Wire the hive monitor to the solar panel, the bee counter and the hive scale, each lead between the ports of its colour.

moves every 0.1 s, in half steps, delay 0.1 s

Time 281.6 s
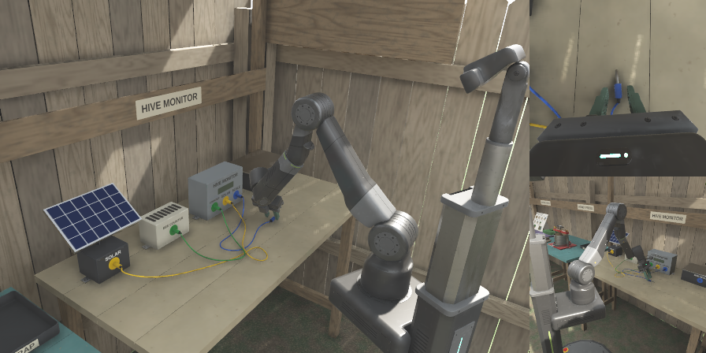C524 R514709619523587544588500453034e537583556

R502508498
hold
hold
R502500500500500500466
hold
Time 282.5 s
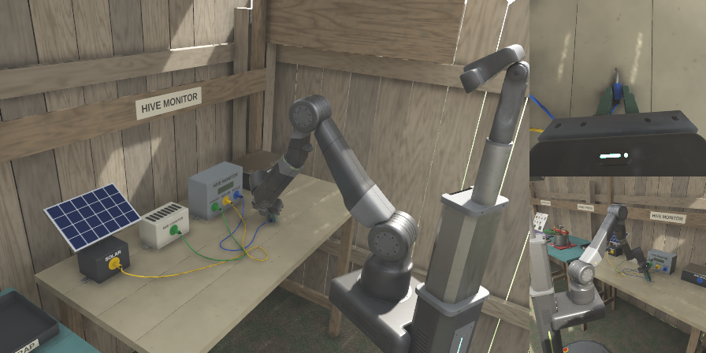C524 R514711619523587544588500453013e536585557

hold
hold
R504482502
R505462509500498500500
R511436523500492500500
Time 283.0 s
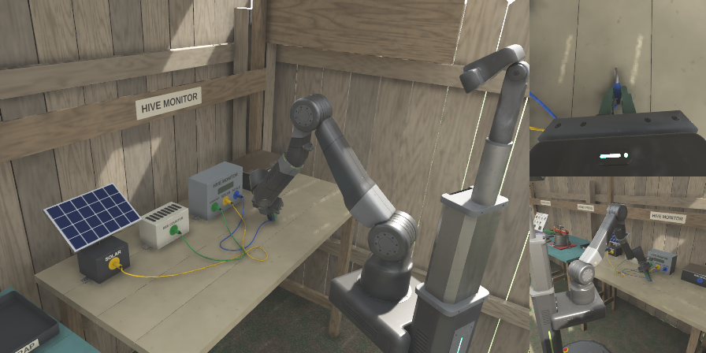C524 R515709620523587544589500454012e537584557

R517418544500484500500
R524426569500468500500
R530450588500452500500
R534472596502444500500
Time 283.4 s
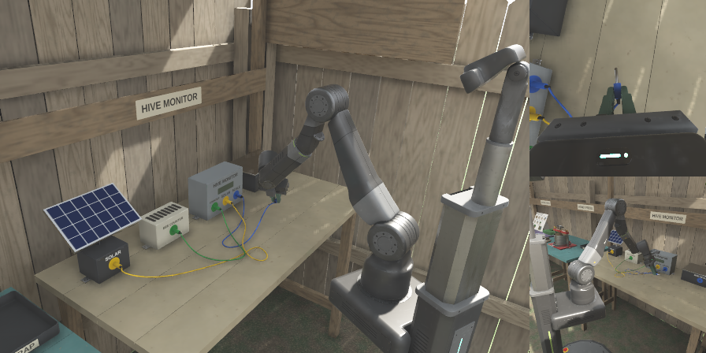C524 R519694632515587547596500471012e547576556

R532486596502444500500
R530494590502450500500
R527494580502454500500
R524494569500458500500
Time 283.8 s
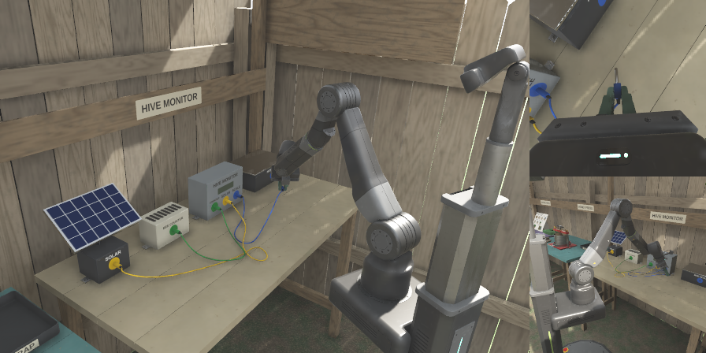C524 R526691655492587550599500515012e559576567

R521496563500462500500
R522496559500464500500
R522496559500464498500
R521496561500462498500
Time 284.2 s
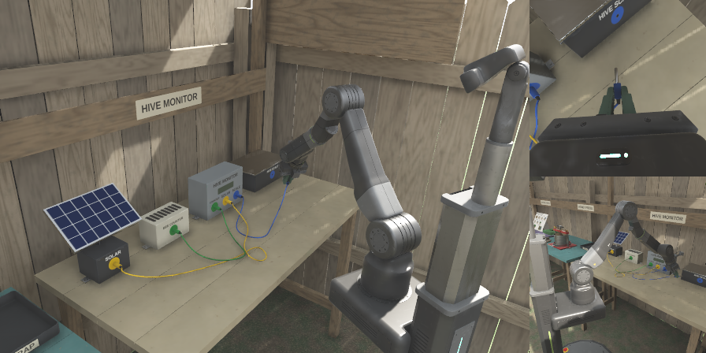C524 R530691669479587545591500541012e563579575

R523496565500460500500
R522498573500456500500
R519504579500452500500
R507518579502454500500
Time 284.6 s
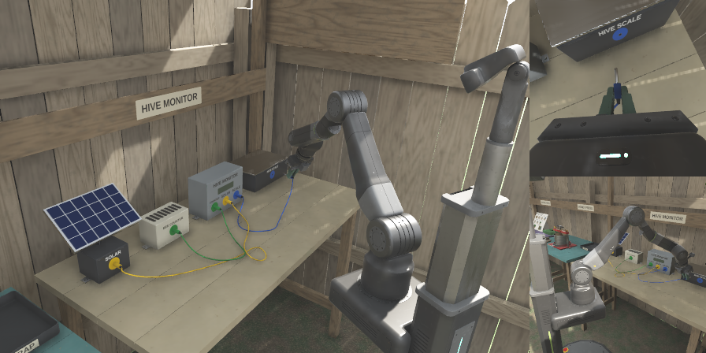C524 R534691683468587537576500565012e568585584

R494530576502460500500
R479540560502474500500
R471540543502486500500
R473530525
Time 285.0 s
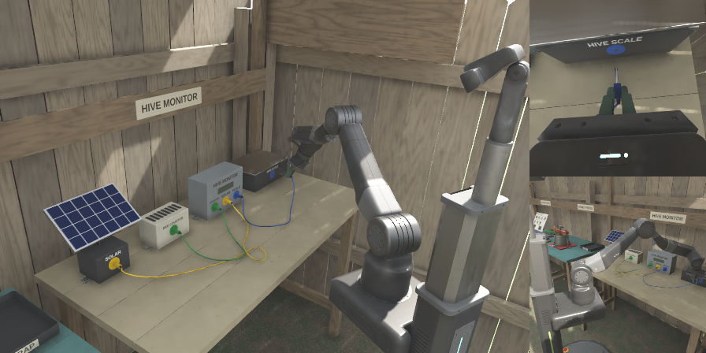C524 R532698698459587528557500582012e569601599

R483518512
R493506505
hold
R500498498
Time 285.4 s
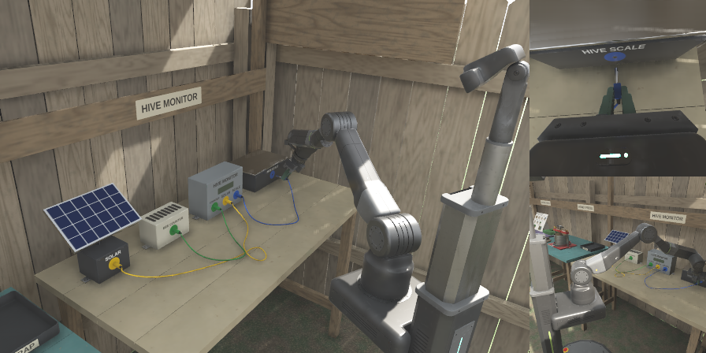C524 R529702701459586528556500583012e567608603

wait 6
R498498496
hold
hold
hold
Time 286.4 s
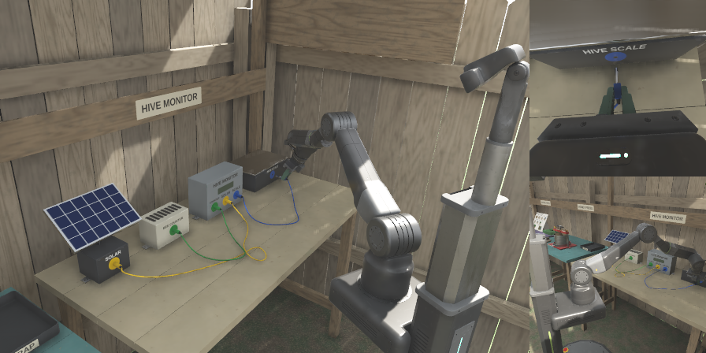C524 R528702701459587528556500583012e567607603

R494496503
R485496508
R479498512
R476496515
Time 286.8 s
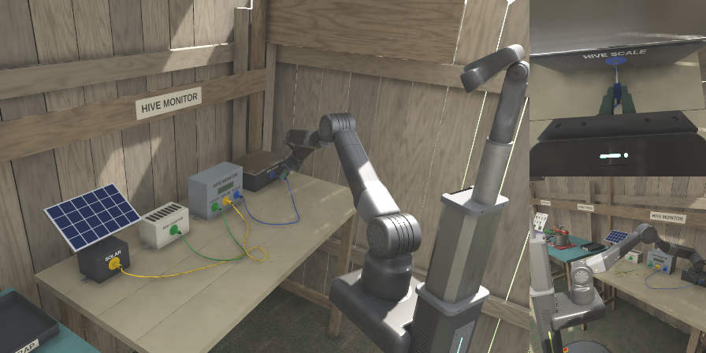C524 R526702703459587528556500583012e566609603

R474498515
R474498515
R474498515
R472498515
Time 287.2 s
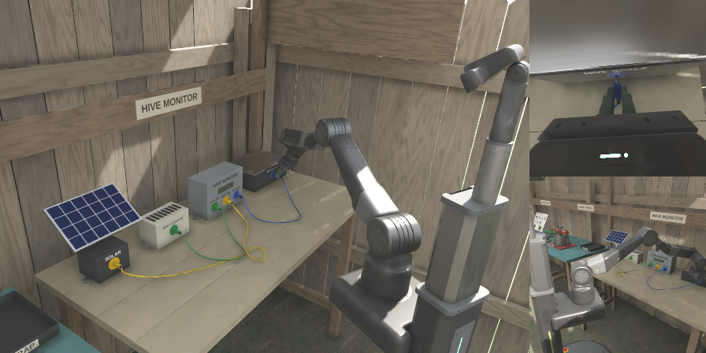C524 R521702707459587528556500583012e562615605

R474498515500500502500
R476498513
R483498510
hold
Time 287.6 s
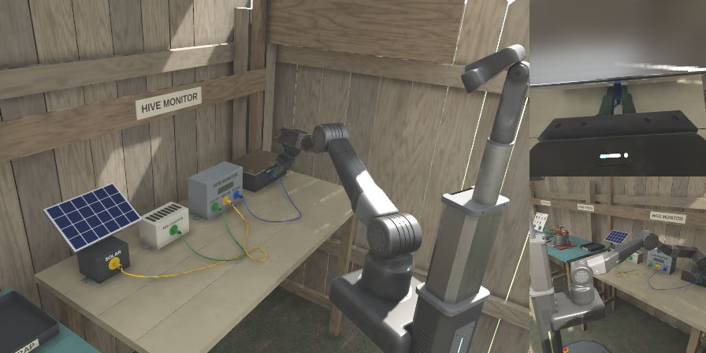C524 R518702708459587527556501583012e561619607

hold
R496498502
R502498496
R505498494
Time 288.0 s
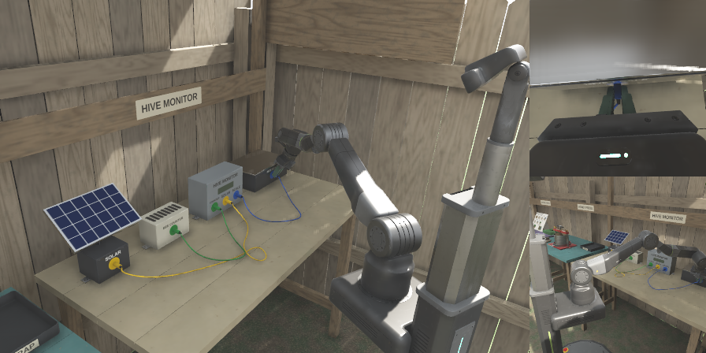C524 R518702708459587527556501583012e561619607

hold
hold
R500498496500500500522
hold
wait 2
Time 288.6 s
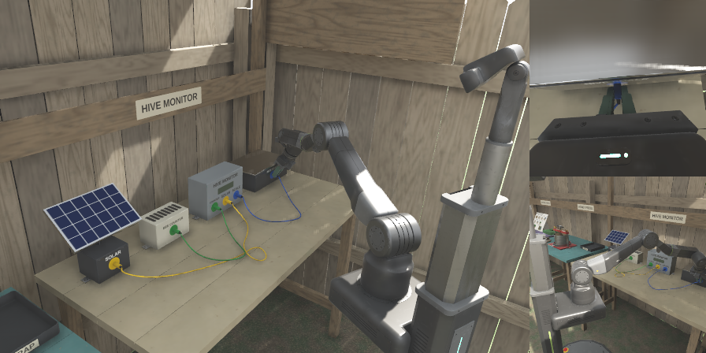C524 R518702708458586528556500583012e561617606

R502496496
hold
R502496496
R509484493
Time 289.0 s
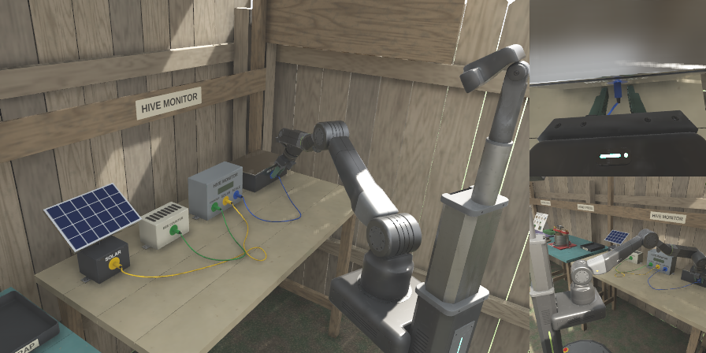C524 R519702708458587528556500583034e562617606

R517466488
R533440476
R548418465
R563412455
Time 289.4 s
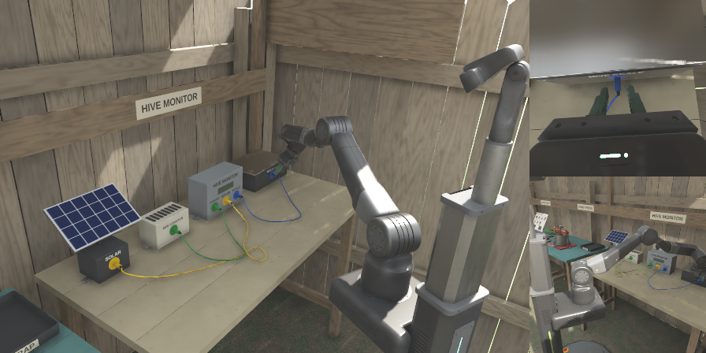C524 R523695705458586528556500583034e564610603

R570422449
R568440453
R559458458
R542474470
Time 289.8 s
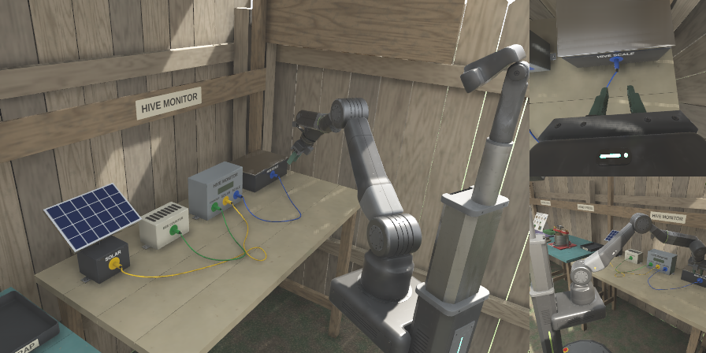C524 R537678696458586529556500583034e573592593

R524484481
R511494489
hold
hold
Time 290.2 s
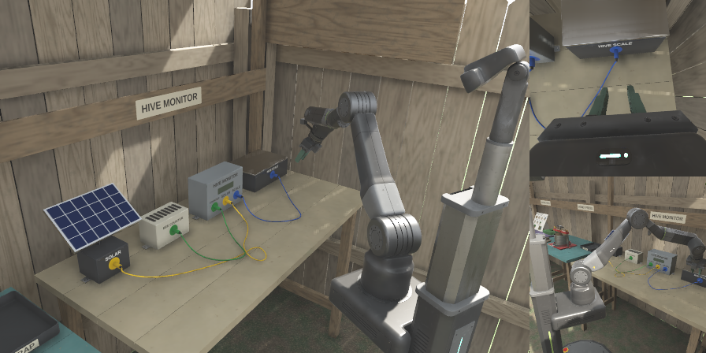C524 R544674691458586528556500583034e577586589

hold
hold
hold
hold
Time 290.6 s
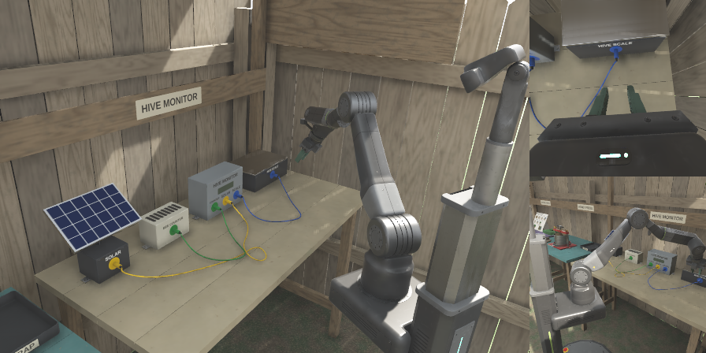C524 R544674691458587528556500583034e577586589

hold
hold
hold
hold
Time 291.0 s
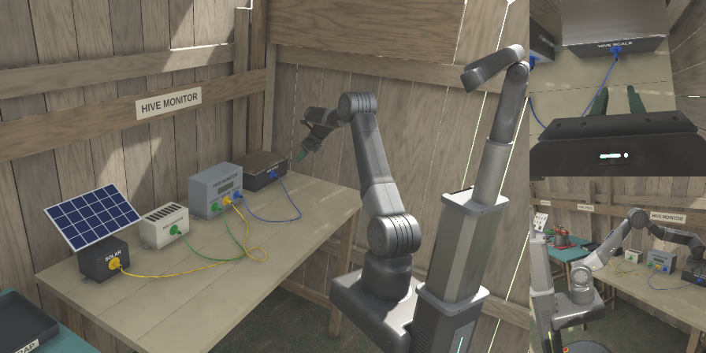C524 R544674691458587528556500583034e577586589

done
